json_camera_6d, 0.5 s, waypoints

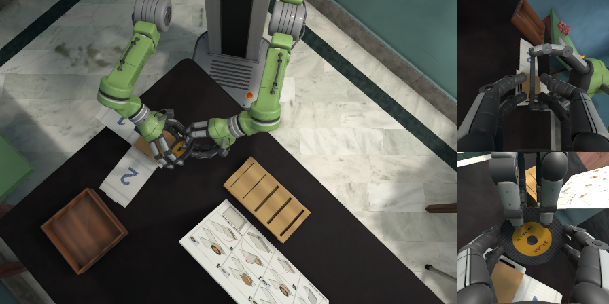R -152 -9 995, 57 58 59, -8 75 -66, 99, tips 19 -59 148, 18 56 147, -18 57 147, -18 -59 147. L -113 -21 978, -84 31 45, -54 -59 -61, 20, tips 19 18 146, 18 -18 147, -18 -18 146, -18 18 147. Base. Camera 1951, 1 -19 -98
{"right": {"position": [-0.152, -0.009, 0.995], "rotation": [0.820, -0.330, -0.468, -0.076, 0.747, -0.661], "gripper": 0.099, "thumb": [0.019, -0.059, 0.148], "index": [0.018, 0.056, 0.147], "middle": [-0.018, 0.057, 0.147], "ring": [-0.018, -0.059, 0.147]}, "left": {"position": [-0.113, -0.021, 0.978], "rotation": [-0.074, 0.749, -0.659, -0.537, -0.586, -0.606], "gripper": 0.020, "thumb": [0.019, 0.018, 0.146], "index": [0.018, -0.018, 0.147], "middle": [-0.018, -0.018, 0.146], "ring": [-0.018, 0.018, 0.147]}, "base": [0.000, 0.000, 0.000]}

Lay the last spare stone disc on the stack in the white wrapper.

{"right": {"position": [-0.153, -0.010, 0.995], "rotation": [0.822, -0.329, -0.465, -0.074, 0.747, -0.661], "gripper": 0.084, "thumb": [0.019, -0.049, 0.149], "index": [0.018, 0.039, 0.148], "middle": [-0.018, 0.037, 0.147], "ring": [-0.018, -0.037, 0.148]}, "left": {"position": [-0.081, -0.032, 0.961], "rotation": [-0.091, 0.736, -0.671, -0.533, -0.605, -0.592], "gripper": 0.020, "thumb": [0.019, 0.018, 0.146], "index": [0.018, -0.018, 0.147], "middle": [-0.018, -0.018, 0.146], "ring": [-0.018, 0.018, 0.147]}, "base": [0.000, 0.000, 0.000]}
